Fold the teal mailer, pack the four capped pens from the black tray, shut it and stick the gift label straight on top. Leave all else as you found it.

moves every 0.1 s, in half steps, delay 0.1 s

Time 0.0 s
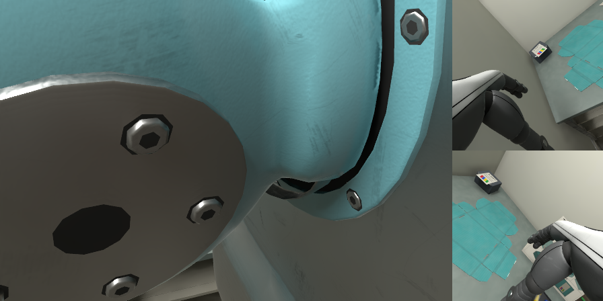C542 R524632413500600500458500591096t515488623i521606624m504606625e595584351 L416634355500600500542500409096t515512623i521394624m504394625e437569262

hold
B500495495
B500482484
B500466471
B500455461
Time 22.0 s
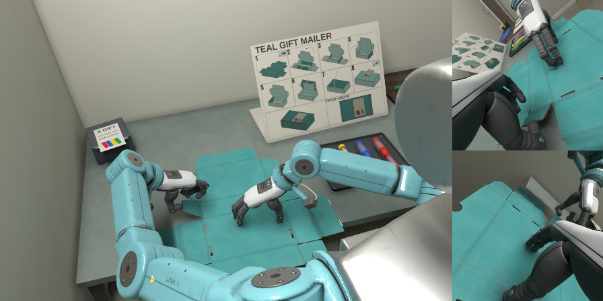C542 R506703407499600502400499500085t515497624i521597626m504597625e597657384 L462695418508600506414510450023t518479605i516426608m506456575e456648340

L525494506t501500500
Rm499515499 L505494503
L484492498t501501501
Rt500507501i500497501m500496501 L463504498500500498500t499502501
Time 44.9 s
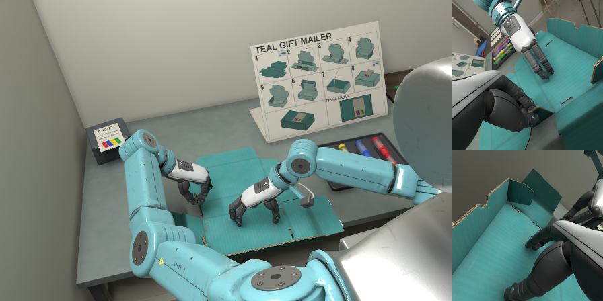C542 R504702406500600501400500500080t515502625i521593626m504601625e595656384 L466693418500600500404500473000t515460624i522448625m504446625e461645348

Lt502482493
hold
L499500496i497513494m501506497
L505496483
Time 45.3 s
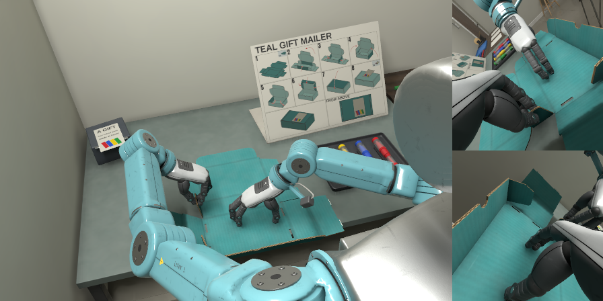C542 R504702406500600501400500500080t515502625i521593626m504601625e595656384 L467693417500600500404500473000t515461624i523449626m504447625e461645348

L508494472
L509496468
L509498466
L509502466
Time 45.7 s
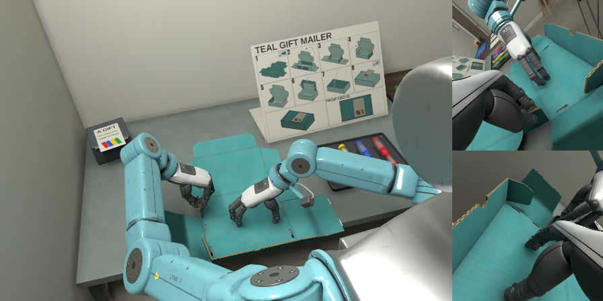C542 R504702406500600500400500500080t515502625i521593626m505601625e595656384 L469691412500600501404500473000t512461624i522449625m504447624e458650340

L513508468496498499500t506481493m500504498
L516512469494492499500
L518518471492482499500
L516524475488472498500
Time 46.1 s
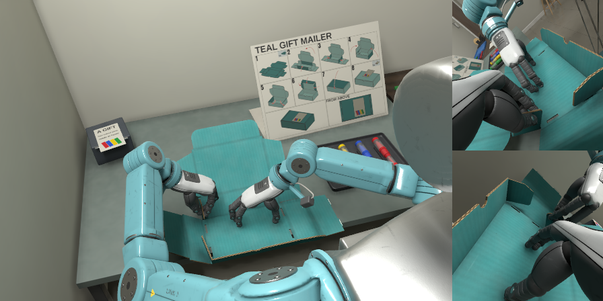C542 R504702406500600500400500500080t515502625i521593626m505601625e595656384 L472693406500600499406499466000t512461624i522449625m504447624e456654333

L517528481483468496500t508481493
L516532487477470497500
L511538492473476496500
L506540497467484495500
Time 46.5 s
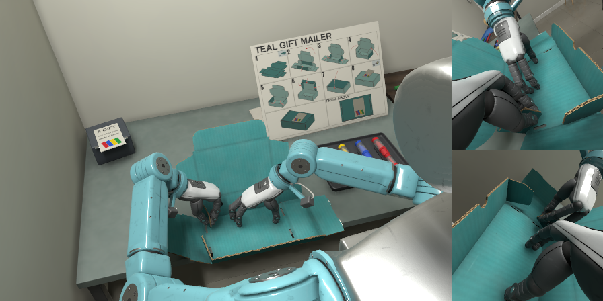C542 R504702406500600501400500500080t514502625i521593626m504601625e595656384 L475697403503599485415495448000t513460624i522449625m504447624e457657331

L502534502471492496500
L500522502484498498500
hold
hold
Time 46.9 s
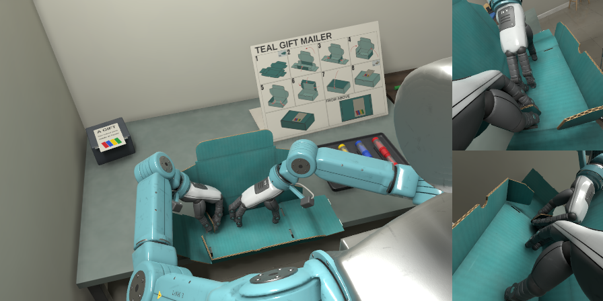C542 R504702406500600501400500500080t514502625i521593626m504601625e595656384 L475700402506596474416490446000t516461624i522449625m504447624e459656335

hold
L498514502
L498520502
L498524500
L498526500
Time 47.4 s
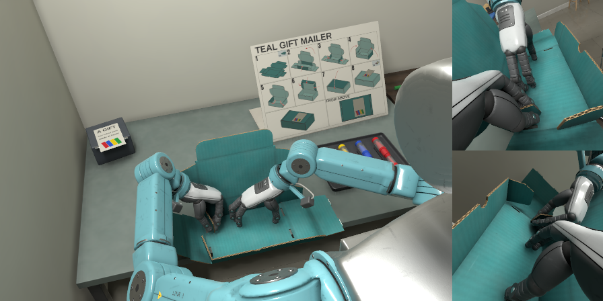C542 R504702406500600501400500500080t514503625i521593626m504601625e595656384 L476701402506596474416491446000t516461624i522449625m504448624e460656335

L496526503
L496528503t501481493
hold
Ri500502500 L496528501
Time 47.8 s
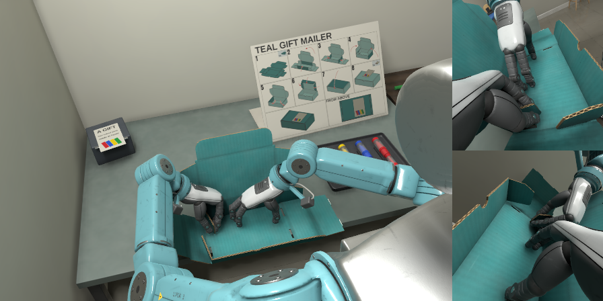C542 R505702406500600501400500500080t514503625i521593626m504601625e595656384 L476701402506597475416491446000t516461624i522449625m504448624e460657335

L496528503
Rt501496500
Rt501497500i501501500
Rt501498500m500497501
Rt501500500i501499500
R512540502t501501500i500498500m500496500
R509524505e503496506 L496528503
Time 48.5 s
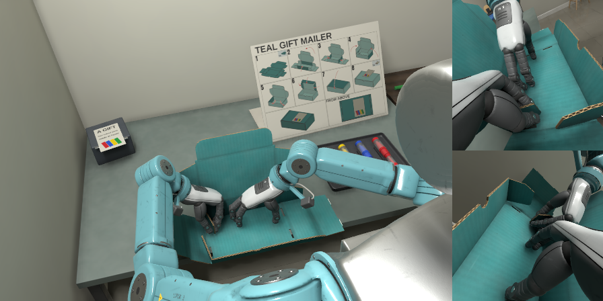C542 R505702406500600501400500500080t514503625i520594626m504602625e595656384 L476702402506597476416492446000t516461625i522449625m504448624e460657335

R505504505e504484516 L496530503
R505492505t502497500i501500501m500497501e505480519
R505478505t501498499i501499500m500496501e507478521
R507456505t500504499i500494499m500493500e515468530
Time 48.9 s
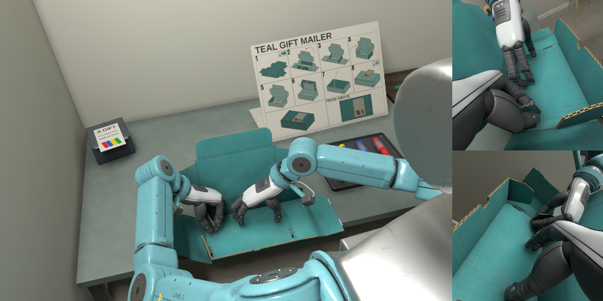C542 R506700406503600500400503500079t515502625i521594626m504598625e597652388 L476702403506597476416492446000t517461625i522449625m504449623e460657335

R513444508t500509499i500492499m500488500e523468533
R528450510497510505500t500511500i500490500m500488500e542486524 L496530501
R541466514494520511500t500511500i500488500m500488500e563508513
R551480518492526515500t500511500i500488500m500488500
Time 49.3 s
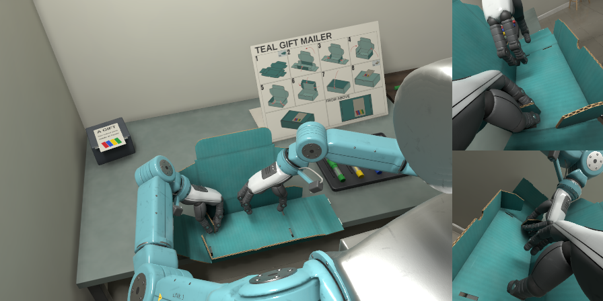C542 R512689408499600499400499507054t515514624i521581626m504584625e606649393 L476702403506597476416492446000t517462625i522449625m504449623e460657335

R558490519491530518500t500509500i500488500m500488500
R562492519491532518500t500509500i500488500m500488500e582540481
R562492519491532518500t500509500i500494500m500488500
R562494519491532520500t500508500i500494500m500495500
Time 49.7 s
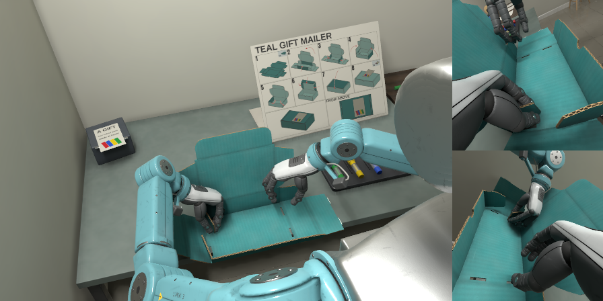C542 R524686411485599495405487530028t515525624i521567626m504568625e623656390 L476702403506597476416492446000t517462625i522449625m504449623e460657335

R562494519491532520500t500503500m500495500
R558494519493532517500i500498500m500499500
R552496522493532517500t500505498i500495498m500496499
R538502525495530519500t500502500i500499500m500499500
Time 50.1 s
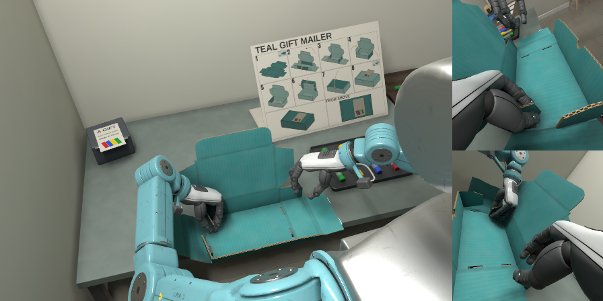C542 R536684414470595495418477552019t515530624i521563625m504564625e638662384 L476702403506597476416492446000t517462625i522449625m504449623e460657335

R523510531497528519500t500503499i500498499m500499499
R502520540501528518500t500506499i500496499m500498499
R489528548505528519500t500499500i500501500m500500501
R481534545505526519500t500497501m500501501
